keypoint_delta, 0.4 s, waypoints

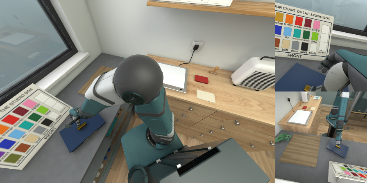R -390 579 185, -33 89 -33, -72 -1 70, 50, tips 15 14 124, 22 80 125, 4 79 125. Base. Camera 710, 0 81 59, 100 0 0

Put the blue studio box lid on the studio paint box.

R500472500503500497497501503t500500500i500500500m500500500 B500500500
